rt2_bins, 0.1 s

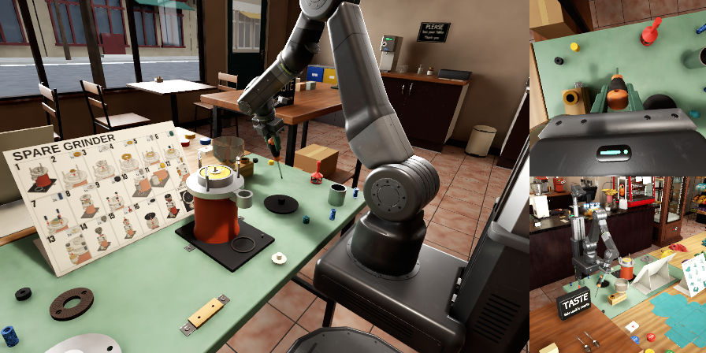R 555 -203 159, -3 -40 -92, -100 7 0, 31. Base. Camera -53 606 515, 56 -71 -43, -77 -64 5

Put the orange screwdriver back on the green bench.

0 128 131 126 129 128 128 205 128 128 128
